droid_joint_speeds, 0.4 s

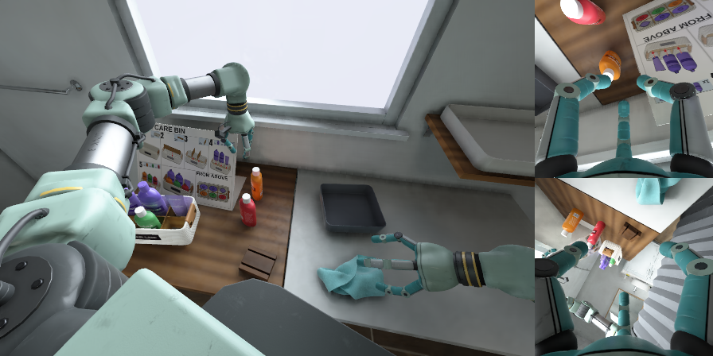R joints 61 51 -80 114 -89 53 23, 408 -68 214, -6 78 -62, -99 -12 -5, 105, tips 0 -60 147, 52 30 147, -52 30 146. L joints 90 51 -97 70 124 -101 -12, 569 418 242, -1 0 -100, -45 89 0, 42, tips 0 29 147, 25 -14 147, -25 -14 146. Torso joints 485. Base. Head 30 46. Camera 97 40 722, 60 35 -72, 50 -86 0

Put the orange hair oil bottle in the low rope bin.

[0.00, 0.00, 0.00, 0.00, 0.00, 0.00, 0.00, 0.26, 0.000, 0.000, 0.000, 0.000, 0.000, 0.000, 0.000, 0.000, 0.000, -0.17, -0.24, -0.01, -0.22, -0.11, 0.19, 0.21, 0.71, 0.000, 0.000, 0.000, 0.000, 0.000, 0.000, 0.000, 0.000, 0.000, 0.000, 0.000, 0.000, 0.000, 0.00, 0.00]
